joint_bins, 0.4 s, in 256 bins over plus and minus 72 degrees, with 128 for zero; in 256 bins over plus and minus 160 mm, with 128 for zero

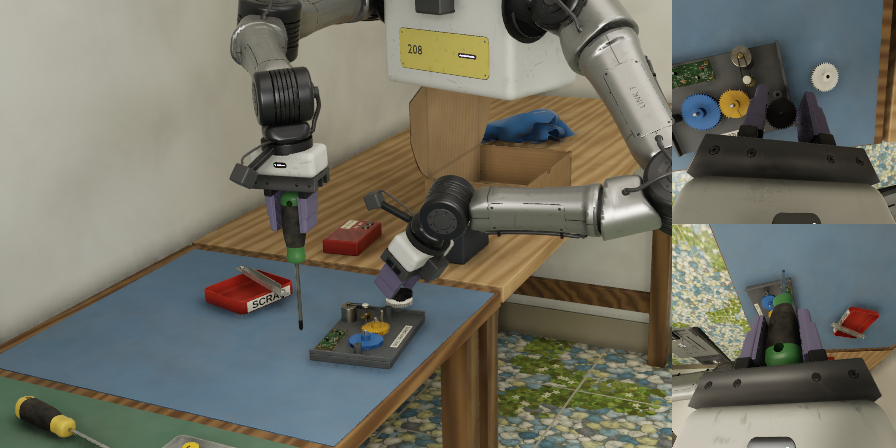R joints 89 -18 -101 43 -81 84 -147, 565 173 234, -4 -2 -100, 46 -89 0, 33. L joints 25 53 -60 123 -118 54 -27, 347 139 71, 7 -60 -80, -99 -12 0, 35. Torso joints 386. Base. Camera 1454 1328 707, -61 -73 -31, -76 65 -5

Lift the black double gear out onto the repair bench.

128 128 128 127 128 128 127 0 104 133 132 141 93 120 158 85 128 128 128 128
